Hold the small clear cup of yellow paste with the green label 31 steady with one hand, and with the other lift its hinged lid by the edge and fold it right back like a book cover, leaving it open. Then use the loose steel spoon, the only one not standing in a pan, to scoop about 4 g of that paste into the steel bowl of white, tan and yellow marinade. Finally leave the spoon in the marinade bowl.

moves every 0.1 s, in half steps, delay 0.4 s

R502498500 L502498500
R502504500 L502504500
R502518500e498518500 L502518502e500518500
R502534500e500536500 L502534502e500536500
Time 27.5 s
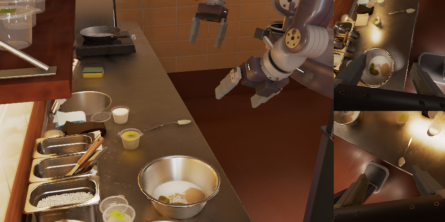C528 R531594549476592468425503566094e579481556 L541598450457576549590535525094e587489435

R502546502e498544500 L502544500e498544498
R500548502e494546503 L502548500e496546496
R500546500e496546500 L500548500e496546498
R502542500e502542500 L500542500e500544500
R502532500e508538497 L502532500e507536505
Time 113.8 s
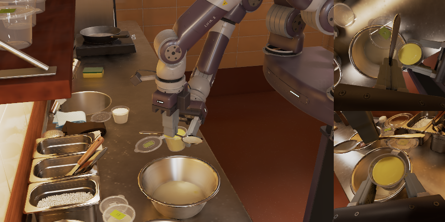C528 R504635461463547420412510547056e558549526 L503623450502600509549491586005e557522450

R502498500502496502500 L495494508507504507500
R500498498504494504500 L487488517513506515500
R500498496505492506500 L482484522520508518500
R500498496507490505500 L480482526524508522500
R498500496507490505500 L480482528526508524500
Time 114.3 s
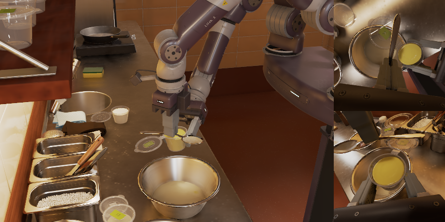C528 R504635461463547420412510547056e558549526 L503623450501600510550491586005e557522450

R499500494507488505500 L482482528526510524500
R499498494507488505500 L486482525526510524500
R500498496507490505500 L490482523526510524500
R500498496507490505500 L496484524526510524500
R499500494507490505500 L500486524526510526500
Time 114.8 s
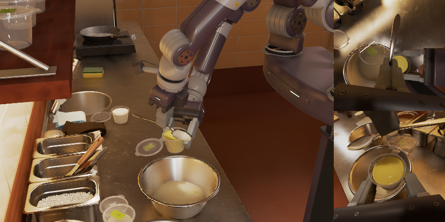C528 R504636460468551420408503539056e557549525 L497619457484594531559484579005e560520448

R499498494507490505500 L504486522526510526500
R500500496507488505500 L506486520524510524500
R500498496507490505500 L506488518522510520500
R500498498504494504500 L503488514518508517500
R500498500502496502500 L503492510511504509500
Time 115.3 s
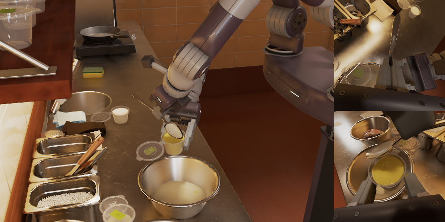C528 R503636458473555421404496529056e554549524 L495615464468578554570481569005e561520443

hold
hold
hold
hold
L502500504
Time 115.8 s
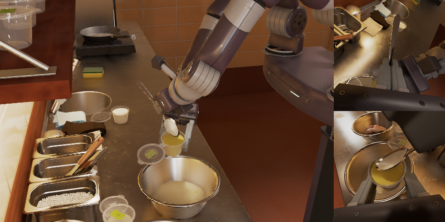C528 R502637457477557421403492522056e553549523 L495612467462563567577481561005e561522440

hold
L502498504
hold
hold
hold
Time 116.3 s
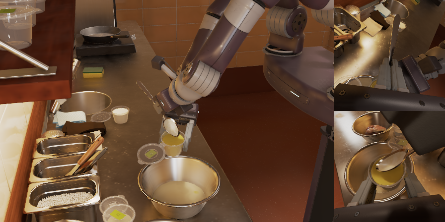C528 R502637457477557421403492522056e553549523 L495613467462563567577481561005e561522440

hold
hold
R502498504500500502500 L500502504499504508500
R502498504502500502500 L499506506499508514500
R502498502504500502500 L501512506499506510500
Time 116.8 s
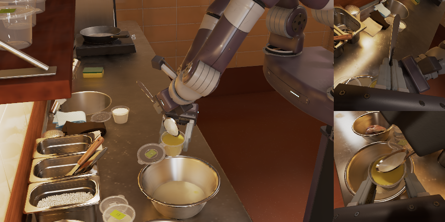C528 R502637457477557421403492522056e553549523 L495613467462563567577481561005e561522440

R502498502504500502500 L502518502
R502498504504500502500 L502520502
L502514502
L502506502
hold
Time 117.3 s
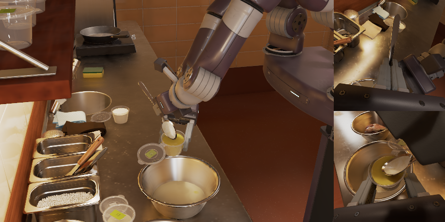C528 R502637457476558422403491522056e553548523 L495614468460561568580487558005e560524439

hold
L505494493
L521470460
L532448429e533466463
L529460439
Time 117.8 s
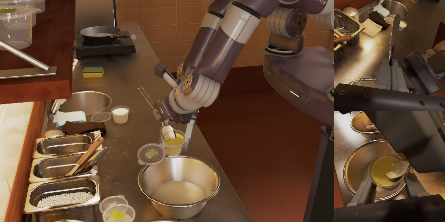C528 R502637457476560424403490522056e554547523 L495618468460561568580487558005e558526439

L517484466498500500500
R500498502 L509498485
L506500495
hold
hold
